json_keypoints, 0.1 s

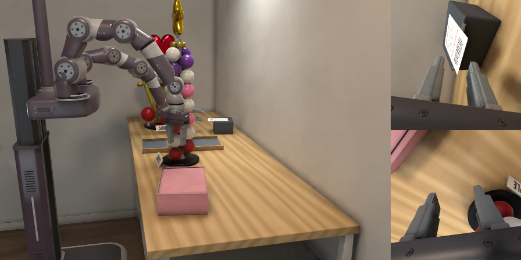R 454 -272 147, 0 0 -100, -72 69 0, 50. L 694 373 98, 95 -2 -31, -31 5 -95, 34. Base. Camera 241 -1716 572, 19 95 -25, 98 -20 -1
{"right": {"points": [453.5, -271.3, 267.1, 479.0, -295.7, 147.3, 428.7, -247.6, 147.0]}, "left": {"points": [580.1, 375.2, 135.3, 686.0, 374.0, 72.8, 702.5, 371.5, 124.1]}, "base": [0.0, 0.0, 0.000]}

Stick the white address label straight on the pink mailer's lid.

{"right": {"points": [454.2, -271.2, 266.9, 479.6, -295.5, 147.0, 429.4, -247.4, 146.7]}, "left": {"points": [605.4, 373.0, 123.9, 711.3, 370.6, 61.2, 727.8, 367.8, 112.5]}, "base": [0.0, -0.1, 0.000]}
